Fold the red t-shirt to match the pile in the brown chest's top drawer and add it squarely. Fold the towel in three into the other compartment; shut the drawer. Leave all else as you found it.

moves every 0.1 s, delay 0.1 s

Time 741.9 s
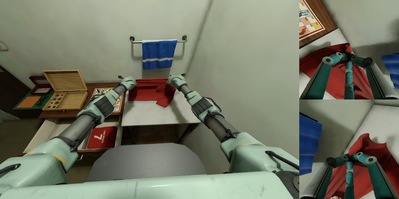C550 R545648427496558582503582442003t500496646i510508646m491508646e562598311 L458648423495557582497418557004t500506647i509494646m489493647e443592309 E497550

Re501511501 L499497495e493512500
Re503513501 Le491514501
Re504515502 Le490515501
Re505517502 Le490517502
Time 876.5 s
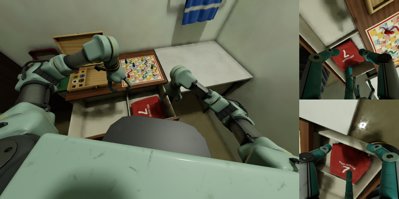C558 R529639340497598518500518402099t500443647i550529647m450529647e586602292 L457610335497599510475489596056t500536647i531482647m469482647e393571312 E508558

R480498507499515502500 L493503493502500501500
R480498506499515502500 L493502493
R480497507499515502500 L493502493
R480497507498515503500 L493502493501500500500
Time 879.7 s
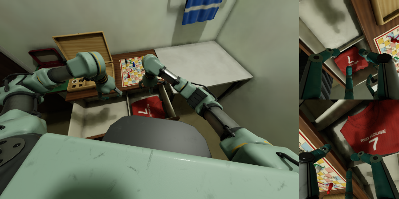C558 R498638352497599512429506430065t500442647i506503635m450529647e555595304 L446615327496598517476483596056t500536647i531482647m469482647e382574301 E508558

Ri485492486
Ri487492485
Ri488493484
Ri490494483
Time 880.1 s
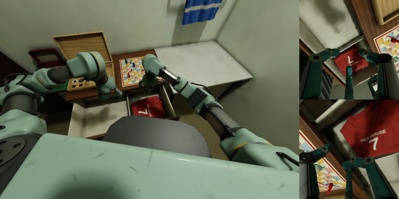C558 R498638352497599512429506430069t500443647i489493617m450529647e555595304 L446615327496598517476483596056t500536647i531482647m469482647e382574301 E508558

Ri492496484
R501499499i496498487
R501501499i498499490
R501503499i500500493
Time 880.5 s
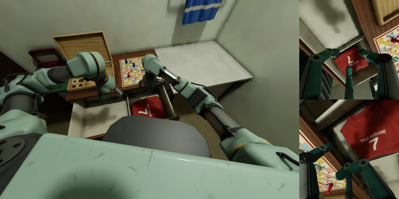C558 R498638352497599512429506430075t500442647i482490600m450529647e555595304 L446615327496598517476483596056t500536647i531482647m469482647e382574301 E508558

R500505499
R500506499
R500507499i500500499
R501507499
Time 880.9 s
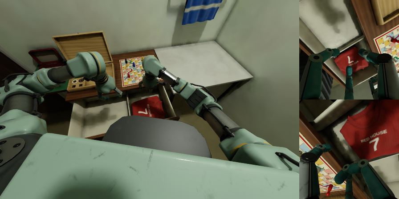C558 R498640352497599512429506430074t500442647i482490596m450529647e554596303 L446615327496598517476483596056t500536647i531482647m469482647e382574301 E508558

R501507499
R501507499
R501507498
R501507498
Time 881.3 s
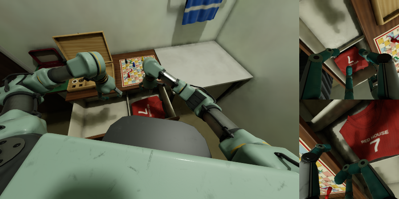C558 R498643352497599512429506430074t500442647i482490596m450529647e554597302 L446615327496598517476483596056t500536647i531482647m469482647e382574301 E508558

R501506499
R501506499
R500506499
R500507499
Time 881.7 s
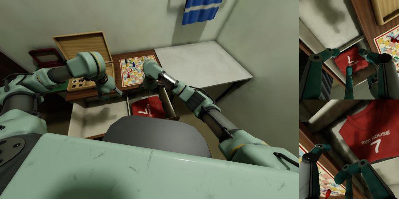C558 R498645352497599512429506430074t500442647i482490596m450529647e554599302 L446615327496598517476483596056t500536647i531482647m469482647e382574301 E508558

R501507499
R501507499
R501507499
R501507499
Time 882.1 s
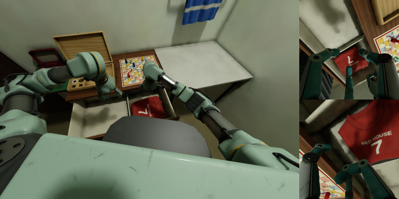C558 R498648352497599512429506430074t500442647i482490596m450529647e553600301 L446615327496598517476483596056t500536647i531482647m469482647e382574301 E508558

R501506499
R500506499
R500506499
R501507499
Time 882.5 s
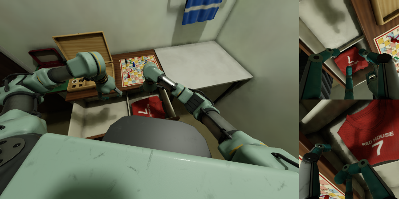C558 R498650352497599512429506430074t500442647i482490596m450529647e553601300 L446615327496598517476483596056t500536647i531482647m469482647e382574301 E508558

R501507499
R501507499
R501507499
R501507499
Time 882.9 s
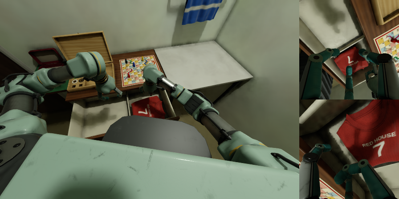C558 R498653352497599512429506430074t500442647i482490596m450529647e553602299 L446615327496598517476483596056t500536647i531482647m469482647e382574301 E508558

R501507498
R500506498
R500506499500501500500
R501506499
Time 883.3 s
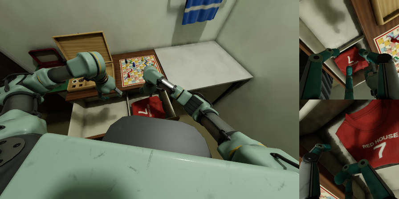C558 R498655352497599512428506430074t500442647i482490596m450529647e552603299 L446615327496598517476483596056t500536647i531482647m469482647e382574301 E508558

R501507499
R501507499
R501507499
R501507499
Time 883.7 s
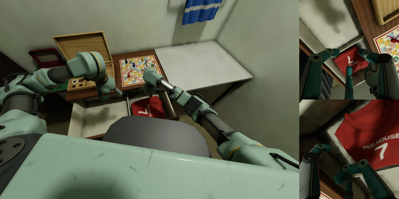C558 R498658352497599512428506431074t500442647i482490596m450529647e552603298 L446615327496598517476483596056t500536647i531482647m469482647e382574301 E508558

R500507499
R500507499
R500506499
R501506499
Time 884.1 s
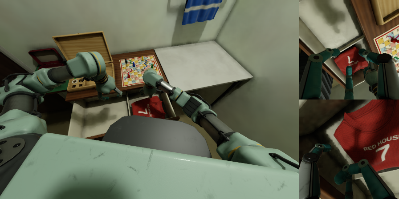C558 R498660352497599512428506431074t500442647i482490596m450529647e551604298 L446615327496598517476483596056t500536647i531482647m469482647e382574301 E508558

R501506499500500501500
R501506499
R500506500
R500506501
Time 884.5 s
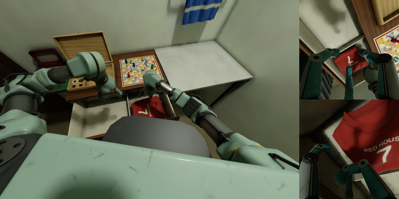C558 R498663353497599511428506431074t500442647i482490596m450529647e551605297 L446615327496598517476483596056t500536647i531482647m469482647e382574301 E508558

R500505501
R500505501
R500505501
R500505501
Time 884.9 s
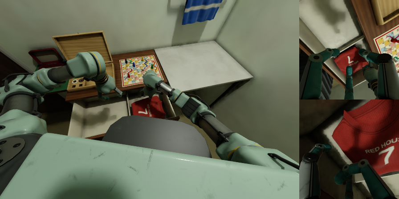C558 R498665353497599512428506431074t500442647i482490596m450529647e550605297 L446615327496598517476483596056t500536647i531482647m469482647e382574301 E508558

R500506501
R500505501
R500506501
R501505501
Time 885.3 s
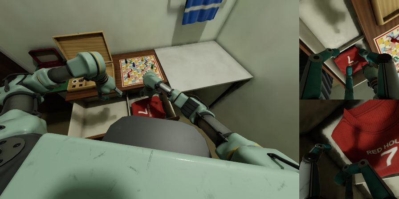C558 R497667354497599511428506431074t500442647i482490596m450529647e549605297 L446615327496598517476483596056t500536647i531482647m469482647e382574301 E508558

R500505500
R501505500
R500506500
R500506500
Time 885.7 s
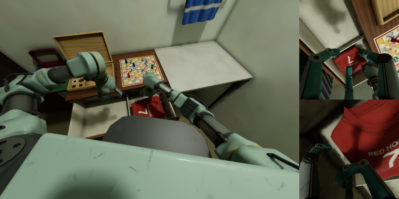C558 R497669354497599511428506431074t500442647i482490596m450529647e548605297 L446615327496598517476483596056t500536647i531482647m469482647e382574301 E508558

R500506500
R501505499
R501505499
R501505499
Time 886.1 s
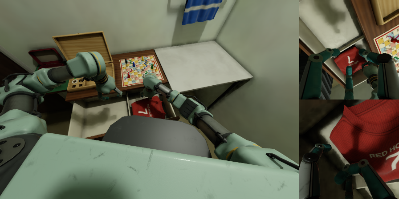C558 R497671355497599512428506431074t500442647i482490596m450529647e547606296 L446615327496598517476483596056t500536647i531482647m469482647e382574301 E508558

R501506499
R500506499
R500506499
R500506498
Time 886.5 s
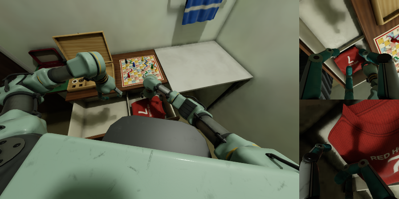C558 R497674355497599512428506431074t500442647i482490596m450529647e546606296 L446615327496598517476483596056t500536647i531482647m469482647e382574301 E508558

R501506498
R501506498
R501505499
R501505499
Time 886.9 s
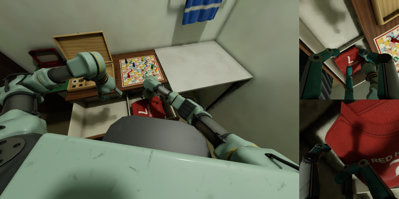C558 R497676355497599511428506431074t500442647i482490596m450529647e546606296 L446615327496598517476483596056t500536647i531482647m469482647e382574301 E508558

R501505499
R501504499
hold
hold
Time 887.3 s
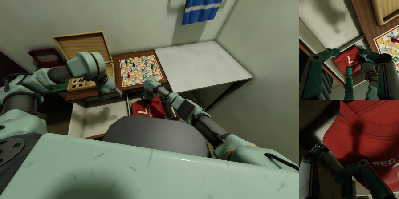C558 R497678355497599512428506431074t500442647i482490596m450529647e545607295 L446615327496598517476483596056t500536647i531482647m469482647e382574301 E508558

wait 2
R501498498
R501498496
R502498494
R502498493
R502498493
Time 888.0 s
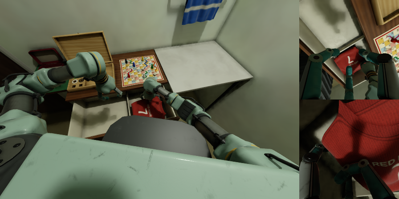C558 R497678354497599512428506431074t500442647i482490596m450529647e546607295 L446615327496598517476483596056t500536647i531482647m469482647e382574301 E508558

R502498493
R502498493
R502498493
R502498494
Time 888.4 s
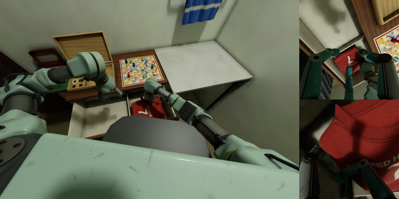C558 R498678352497599512428506431074t500442647i482490596m450529647e548609294 L446615327496598517476483596056t500536647i531482647m469482647e382574301 E508558

hold
hold
hold
hold
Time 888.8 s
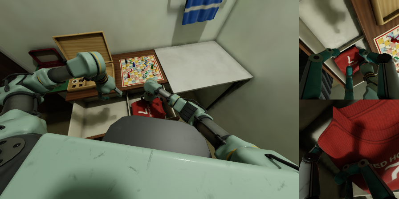C558 R498678351497599512428506431074t500442647i482490596m450529647e548609294 L446615327496598517476483596056t500536647i531482647m469482647e382574301 E508558

R501498498
R501498496
R502498494
R502498493
R502498493
R502498493
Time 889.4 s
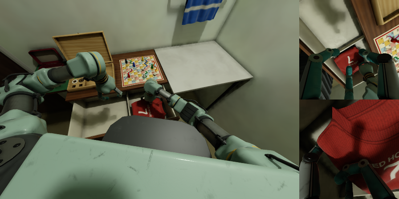C558 R498677350497599512428506431075t500442647i482490596m450529647e550610293 L446615327496598517476483596056t500536647i531482647m469482647e382574301 E508558

R502498493
R502499493
R502499493
R502499493
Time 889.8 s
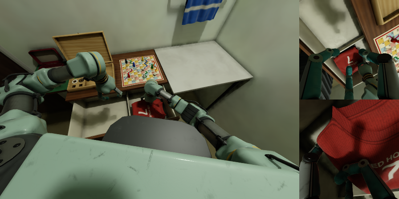C558 R499677348497599512428506431075t500442647i482490596m450529647e551611292 L446615327496598517476483596056t500536647i531482647m469482647e382574301 E508558

R502498494
hold
hold
hold
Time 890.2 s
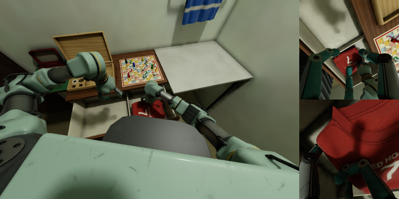C558 R499677347497599512428506431075t500441647i482490596m450528647e552612291 L446615327496598517476483596056t500536647i531482647m469482647e382574301 E508558

hold
R500499501
R499499504
R498499507
R498498509
R498498510
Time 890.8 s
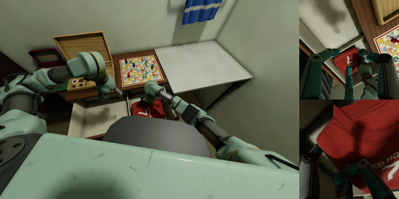C558 R499677348497599511428506431075t500442647i482490596m450529647e550610292 L446615327496598517476483596056t500536647i531482647m469482647e382574301 E508558

R498498510
R498498509
R499497509
R500493506501500500500
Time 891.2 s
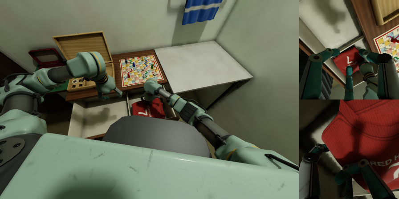C558 R498677352497599511428506431075t500442647i482490596m450529647e548608294 L446615327496598517476483596056t500536647i531482647m469482647e382574301 E508558

R500489503
R500486500
hold
R501492499
